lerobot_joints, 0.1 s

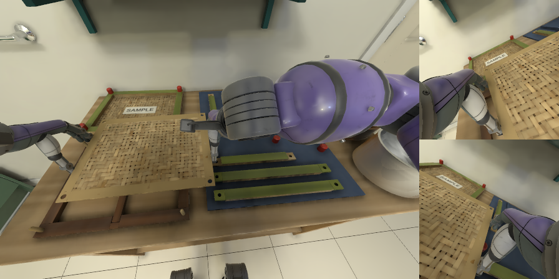R joints 118 38 -87 137 50 -93 101, 439 -36 75, 1 13 -99, 100 -4 0, 93, tips 14 -7 124, 23 101 125, 6 101 125, -10 41 66. L joints 25 65 21 133 62 -81 39, 433 317 75, 1 -15 -99, -100 -7 0, 92, tips 15 7 124, 21 -100 125, 4 -100 125, -12 -101 122. Torso joints 329. Base. Head -5 50. Camera 190 -7 384, 64 -6 -76, -9 -100 0
{"right_j1.pos": 118.1, "right_j2.pos": 37.8, "right_j3.pos": -86.5, "right_j4.pos": 136.5, "right_j5.pos": 49.9, "right_j6.pos": -93.1, "right_j7.pos": 101.4, "right_grip.pos": 97, "right_thumb_x.pos": 14.1, "right_thumb_y.pos": -7.1, "right_thumb_z.pos": 124.5, "right_index_x.pos": 22.9, "right_index_y.pos": 100.9, "right_index_z.pos": 125.2, "right_middle_x.pos": 6.3, "right_middle_y.pos": 100.6, "right_middle_z.pos": 125.2, "right_ring_x.pos": -10.2, "right_ring_y.pos": 40.7, "right_ring_z.pos": 65.7, "left_j1.pos": 25.2, "left_j2.pos": 65.3, "left_j3.pos": 20.6, "left_j4.pos": 133.4, "left_j5.pos": 62.4, "left_j6.pos": -81.0, "left_j7.pos": 39.2, "left_grip.pos": 96, "left_thumb_x.pos": 14.8, "left_thumb_y.pos": 6.6, "left_thumb_z.pos": 124.1, "left_index_x.pos": 20.7, "left_index_y.pos": -100.1, "left_index_z.pos": 125.4, "left_middle_x.pos": 4.0, "left_middle_y.pos": -100.4, "left_middle_z.pos": 125.2, "left_ring_x.pos": -12.4, "left_ring_y.pos": -100.9, "left_ring_z.pos": 121.6, "t1.pos": 328.5, "forward.pos": 0.0, "left.pos": 0.0, "turn_left.pos": 0.0, "pan.pos": -4.9, "tilt.pos": 49.9}

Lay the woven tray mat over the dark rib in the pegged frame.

{"right_j1.pos": 118.1, "right_j2.pos": 29.5, "right_j3.pos": -86.7, "right_j4.pos": 137.1, "right_j5.pos": 50.0, "right_j6.pos": -98.7, "right_j7.pos": 107.8, "right_grip.pos": 96, "right_thumb_x.pos": 19.4, "right_thumb_y.pos": -5.9, "right_thumb_z.pos": 124.2, "right_index_x.pos": 26.3, "right_index_y.pos": 100.9, "right_index_z.pos": 125.3, "right_middle_x.pos": 6.3, "right_middle_y.pos": 101.0, "right_middle_z.pos": 125.1, "right_ring_x.pos": -10.2, "right_ring_y.pos": 40.7, "right_ring_z.pos": 65.8, "left_j1.pos": 16.4, "left_j2.pos": 59.5, "left_j3.pos": 34.7, "left_j4.pos": 133.4, "left_j5.pos": 65.7, "left_j6.pos": -84.3, "left_j7.pos": 30.0, "left_grip.pos": 96, "left_thumb_x.pos": 19.3, "left_thumb_y.pos": 6.3, "left_thumb_z.pos": 125.1, "left_index_x.pos": 23.8, "left_index_y.pos": -100.0, "left_index_z.pos": 125.5, "left_middle_x.pos": 4.0, "left_middle_y.pos": -101.2, "left_middle_z.pos": 125.3, "left_ring_x.pos": -12.5, "left_ring_y.pos": -100.7, "left_ring_z.pos": 121.6, "t1.pos": 327.4, "forward.pos": 0.0, "left.pos": 0.0, "turn_left.pos": 0.0, "pan.pos": -4.8, "tilt.pos": 49.9}
